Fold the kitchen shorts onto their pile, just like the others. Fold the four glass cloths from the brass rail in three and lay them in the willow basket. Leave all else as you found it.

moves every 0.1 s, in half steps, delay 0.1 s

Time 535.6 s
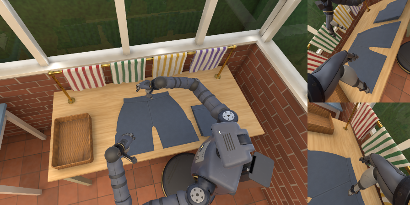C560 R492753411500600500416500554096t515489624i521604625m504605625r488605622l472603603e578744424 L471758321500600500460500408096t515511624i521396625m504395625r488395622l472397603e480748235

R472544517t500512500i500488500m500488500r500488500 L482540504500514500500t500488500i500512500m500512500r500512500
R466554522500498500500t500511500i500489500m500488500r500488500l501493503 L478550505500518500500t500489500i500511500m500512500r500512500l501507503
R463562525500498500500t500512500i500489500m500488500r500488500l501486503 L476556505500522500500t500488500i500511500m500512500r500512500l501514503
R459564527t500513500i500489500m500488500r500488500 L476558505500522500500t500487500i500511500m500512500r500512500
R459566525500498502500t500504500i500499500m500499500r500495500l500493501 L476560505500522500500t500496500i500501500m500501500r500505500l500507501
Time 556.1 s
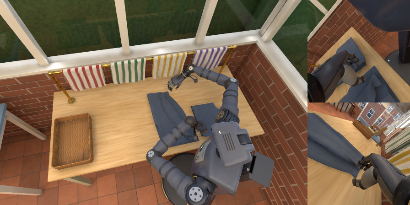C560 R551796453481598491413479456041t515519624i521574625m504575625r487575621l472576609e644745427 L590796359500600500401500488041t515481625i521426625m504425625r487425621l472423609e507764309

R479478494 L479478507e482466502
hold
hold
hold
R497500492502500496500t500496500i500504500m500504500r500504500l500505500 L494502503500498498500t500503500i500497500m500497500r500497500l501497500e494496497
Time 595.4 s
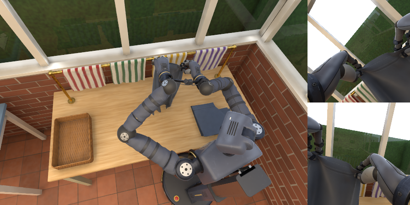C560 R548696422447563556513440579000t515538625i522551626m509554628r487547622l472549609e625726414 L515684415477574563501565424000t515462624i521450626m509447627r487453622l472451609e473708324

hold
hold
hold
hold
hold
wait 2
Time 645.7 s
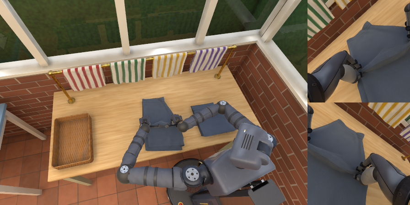C560 R547810383492600503492497600003t516533625i521550626m505551625r487548622l473549609e626758389 L498810379507600504508503400002t514468625i521451625m501450626r487452622l473451610e471740281

R502442502504500500500m500490495 L500442502504500500500
R500436504506502499500e491464509 L498436502504498502500
R499434506508500501500t504539481e491460509 L499434506506498501500
R501434506508500501500e495462509 L499434506508498501500
R503434510508500501500 L501434508510498501500
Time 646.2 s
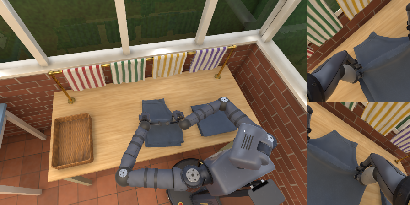C560 R547793385492599509492490599003t516533625i521550626m504551625r487548622l473549609e625749391 L498793381506599510509509401002t514468625i521450625m501450626r487452622l473451610e470736277

R501436512510500501500e495452509 L503436510510498501500
R501442512510498499500e493436509 L503442510508498501500
R501450512508498499500t504539481e497432508 L501450510508498501500
R501462510e501446506 L501462508506500499500
R501474508504500500500e498464500 L500474504504500500500e498486498
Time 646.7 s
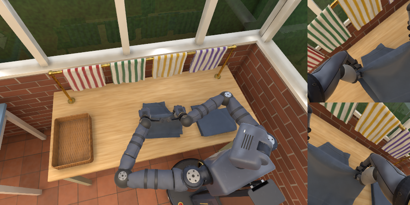C560 R547780388492598516492484598003t516534625i521551626m504551626r487548622l473549609e624734394 L498780383506598517510516402002t514467625i521450625m501450626r487452622l473451610e470733276

R500486504e498482500 L500486502
hold
hold
hold
hold
hold
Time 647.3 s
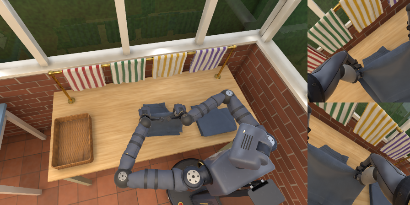C560 R547779388492598517492483598003t516534625i521551626m504551626r487548622l473549609e624732394 L498779384505598517511517402002t514467625i521450625m501450626r487452622l473451610e470732276

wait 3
R502492504502500502500 L502490504502498500500
R503482510 L503480508504498502500
R504468516506498501500 L503468510506498501500
R504458520508496501500 L504458514508496501500
R505450524510496501500 L504448518510494503500
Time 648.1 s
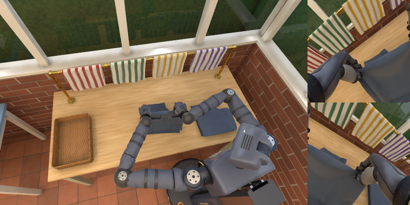C560 R547772392490597521490478597003t516534625i521551626m504552626r487548622l473549609e626729394 L499772387504597523513522403002t514467625i521450626m501450626r487452622l473451610e470731277

R503444528510496501500 L506444519510494503500
R504442530510496503500e521460506 L509444521510494503500
R506442530512496503500 L507440521510494501500
R506442530512496503500 L506442519510494501500
R506442530510496501500m501489494 L506442519512494503500
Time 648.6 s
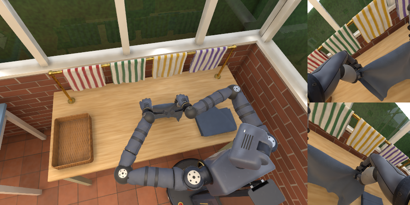C560 R548756401488594531487468594002t516534625i521551626m504552626r487548622l473549609e631720395 L500756393501595532518532407002t514467624i521450626m501450627r487452622l473451610e470728281

R506442530510496501500 L505442522512494503500
R504442530512494503500 L505442522512494503500e502482516
R503446526512496503500 L506448519510494503500
R505454522508496501500e516470498 L506454515508496501500
R504466516506498501500 L503464512506496501500
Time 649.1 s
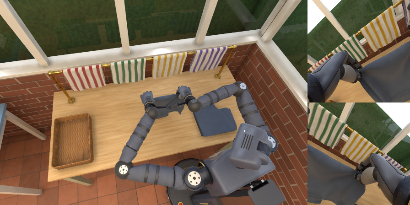C560 R549743408485591538484460590002t517534625i521551626m503552626r487548622l473549609e636712396 L502743398498591541522540411002t514467624i521450626m501450627r487451622l473451610e471724285

R503476512506498501500 L501476508504498502500
R501488508 L500486504
L502494500502500500500
hold
hold
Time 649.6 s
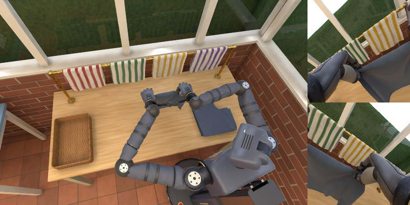C560 R549740410485590540483458589002t517534625i521552626m503552626r487548622l473549609e637711396 L502740399497590543522542412002t514467624i521450626m501450627r487451622l473451610e471724287

hold
R502500498
hold
hold
hold
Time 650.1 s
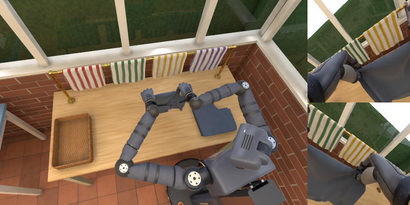C560 R549741409485590540483458589002t517535625i521552626m503552626r487548622l473549609e637711396 L502740399497590543522542412002t514467624i521450626m501450627r487451622l473451610e471724287

hold
B497500495
B491500483
B482501468
R508496497 L508496497 B474501454
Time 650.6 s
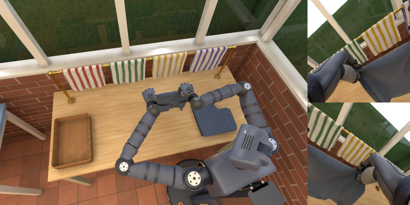C560 R556741409487590540487458590002t516535625i521552626m503552626r487548622l473549609e644711391 L508741401500591542518542411002t514467624i521450626m501450627r487451622l473451610e473724290

L510494497 B468502443
B463502434
R504498498 B460503429
L500498498 B459503428
B460503430
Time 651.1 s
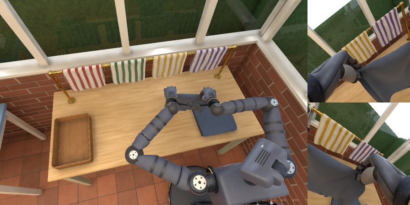C560 R600741398498590543512458590002t516534624i521552626m503552626r487548622l473549609e676711360 L551740403511590541493542410002t515467624i521450626m501450627r487451622l473451610e485724305

B463502436
B468502444
R496500500 B474501455
R496500502i497476488 B482501469
L496500502 B491500485
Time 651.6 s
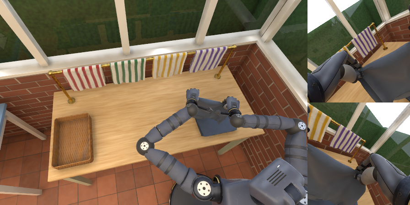C560 R625740384505590543527457586002t515534624i522551626m503552626r487548622l473549609e695711331 L578740397517590539478542412002t515467624i521450626m501450627r487452622l473451610e497724313

R495500505 L494502503
R495502505 L494502503
hold
hold
hold
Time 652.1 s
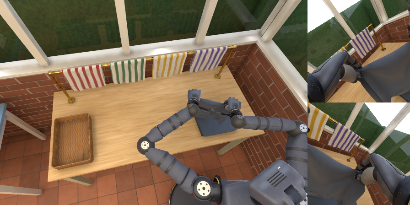C560 R624741384505590543527458586002t515534624i522551626m503552626r487548622l473549609e695711330 L577741398518590539478542412002t515467624i521450626m501450627r487452622l473451610e497724313

hold
hold
hold
hold
hold
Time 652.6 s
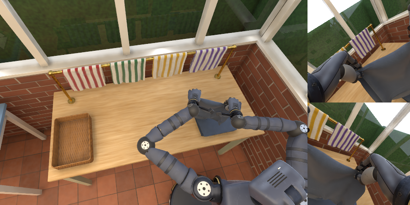C560 R624741384505590543527458586002t515534624i522551626m503552626r487548622l473549609e695711330 L577741398518590539478542412002t515467624i521450626m501450627r487452622l473451610e497724313

hold
hold
hold
hold
hold
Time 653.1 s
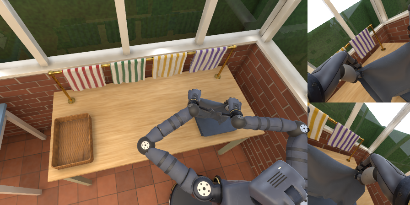C560 R624741384505590543527458586002t515534624i522551626m503552626r487548622l473549609e695711330 L577740397518590539478542412002t515467624i521450626m501450627r487452622l473451610e497724313

hold
hold
hold
hold
hold
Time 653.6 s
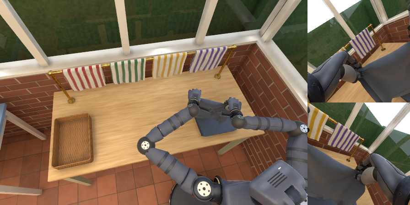C560 R624741384505590543527458586002t515534624i522551626m503552626r487548622l473549609e695711330 L577740397518590539478542412002t515467624i521450626m501450627r487452622l473451610e497724313

hold
hold
hold
hold
hold
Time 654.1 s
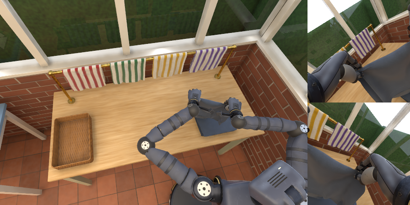C560 R624741384505590543527458586002t515534624i522551626m503552626r487548622l473549609e695711330 L577740397518590539478542412002t515467624i521450626m501450627r487452622l473451610e497724313

hold
R503498508500498500500 L504498500500498500500
R508498517500494500500 L506498501500494500500
R514496531500490500500 L512496503500490500500
R517496540500486500500 L517496506500486500500
R520496550500484500500 L520494512500484500500
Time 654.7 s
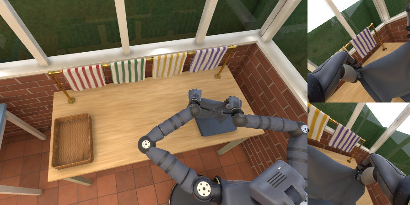C560 R626740389503590543523458588002t515534624i522551626m503552626r487548622l473549609e699712330 L579740398516590540483542411002t515467624i521450626m501450627r487452622l473451610e499723316

R523496556500482500500 L520496516500482500500
R523494560502480500500e531506490 L521496520500480500500
R523496558502480502500e529506490 L521496524500480502500
R523496558500480502500 L523496525500480502500
R525498557500480500500 L523498527500480500500
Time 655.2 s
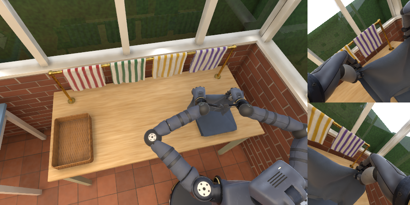C560 R632739406495591542506458591002t516534625i522551626m503552626r487548622l473549609e706715328 L584739404507591542500542409002t515467624i521450626m501450627r487452622l473451610e509721326

R525498557500480500500 L524500531500480500500
R525496559502480502500 L522500534500480500500
R523496560502482502500 L524500533500480500500
R523500558500482500500e498502500 L524498535502482500500
R523498556500484500500 L525498537502484500500
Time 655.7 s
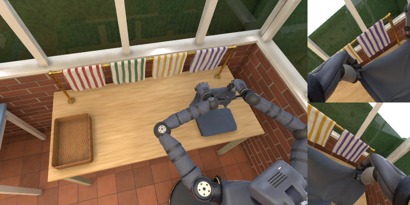C560 R637739420488591541491458590002t517534625i522551626m503552626r487548622l473549609e707717328 L590739412501591542515542410002t514467624i521450626m501450627r487452622l473451610e522720335

R523498558502486500500 L523498540500488500500e547490523
R523502558 L523502544500492500500e547492521
R525504555 L522504550e545498519
R522504550 L520506550
R517506542 L518504546
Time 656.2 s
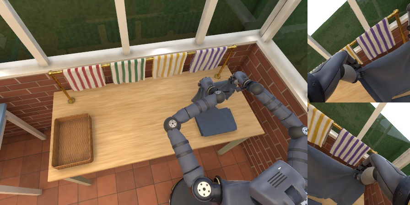C560 R644740436485591540484458589002t517535625i522551626m503552626r487548622l473549609e701719330 L596740425497591542522542412002t514467624i521450626m501450627r487452622l473451610e535719341

R514504533 L514504537
R511502521 L509502525
R505500509 L503500512
R500498502500500500500
L500496498
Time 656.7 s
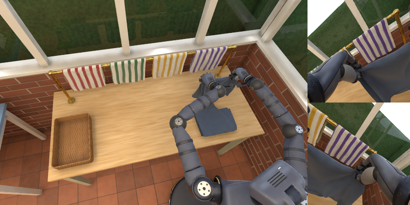C560 R647742443485590540484458589002t517535625i522551626m503552626r487548622l473549609e696721332 L599742432497591542522542412002t514467624i521450626m501450627r487452622l473451610e540720342

hold
hold
hold
R500498498
hold
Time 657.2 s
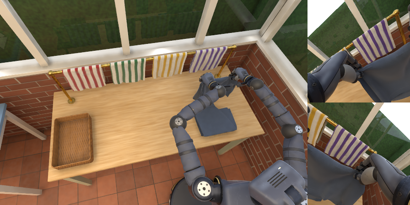C560 R646741442485591540484458589002t517535625i522551626m503552626r487548622l473549609e696721332 L599741432497590543522542412002t514467624i521450626m501450627r487452622l473451610e540720342

R500496498
hold
R500498498 L500498498
hold
hold
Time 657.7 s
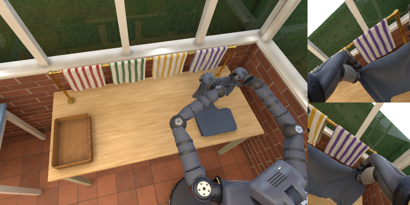C560 R646741442485591540484458589002t517535625i522551626m503552626r487548622l473549609e696721332 L599741432497590543522542412002t514467624i521450626m501450627r487452622l473451610e540720342

hold
L500498498
hold
hold
hold
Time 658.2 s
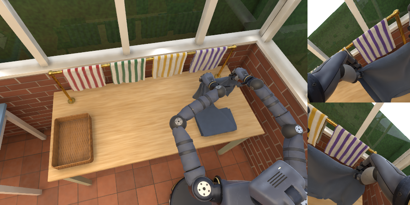C560 R646741442485591540484458589002t517535625i522551626m503552626r487548622l473549609e696721332 L599741432497590543522542412002t514467624i521450626m501450627r487452622l473451610e540720342

hold
hold
R501502492 L501502492
R502508484 L502508484
R505518475 L505516475
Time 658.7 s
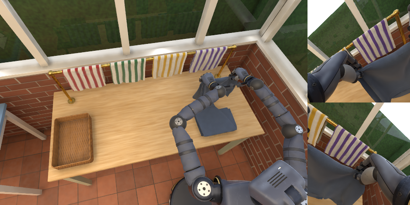C560 R646742441485590540484458589002t517535625i522551626m503552626r487548622l473549609e698721331 L599742431497590543522542412002t514467624i521450626m501450627r487452622l473451610e539721342

R508524469 L508524469
R510530463 L508530463
R509532459 L507534459e481508494
R507536459502500500500 L507536459500500502500
R507538459e544516479 L507536459502500502500
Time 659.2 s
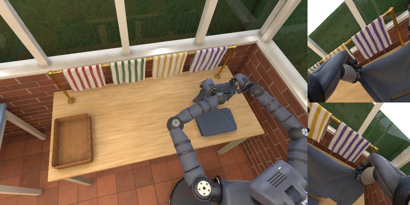C560 R648749432485590540484458589002t517535625i522551626m503552626r487548622l473549609e710725327 L601750422497590543522542412002t514467624i521450626m501450627r487452622l473451610e535724341

R507540459502500502500e542516479 L507540459
R505538459 L507540459
R503540459 L505538459502500500500
R505540459502498500500 L503540459
R505538461 L503540461
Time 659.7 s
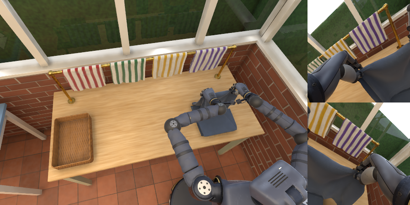C560 R650760422485589542484456588002t517535625i522552626m503552626r487548622l473549609e719731322 L602760411497589545522544413002t514467624i521450626m501450627r487452622l473451610e532729340

R505540461 L505540461502500502500
R503540459502500500500 L505540459
R503540457502500502500t503538481 L503540457
R503538459502500502500 L503538457502498500500e496514498
R503538459502500500500e520524481 L503538459
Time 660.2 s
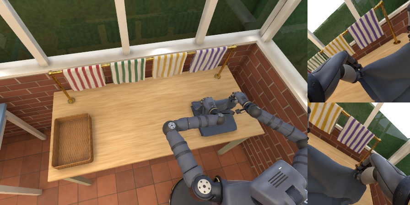C560 R651771411484588544484454587002t517535625i522552626m503552626r487548622l473549609e726740316 L603771400497589546522546414002t514467624i521450626m501450627r487452622l473451610e531735340

R501540460502500500500e518520482 L503538459502500502500
R503540459502500502500 L501538460502500502500
R501540458502500502500 L501540458502500502500
R503538457504500500500 L503540459502500502500
R503538459504500500500 L505540459502500502500
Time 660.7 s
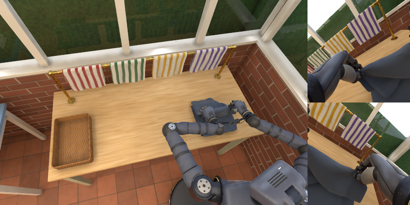C560 R651781400483587546485451586002t517535625i522552626m503552626r487548622l473549609e731747311 L604782390496587549521548415002t514467624i521450626m501449627r487452622l473451610e532741339

R505540459 L505538459504500500500
R505538459502500502500 L507538457504498500500
R507538459504500502500 L507538457504498502500e516524502
R507538459504500502500 L507538459504500502500
R507538459504500500500e515522472 L507538461504500502500
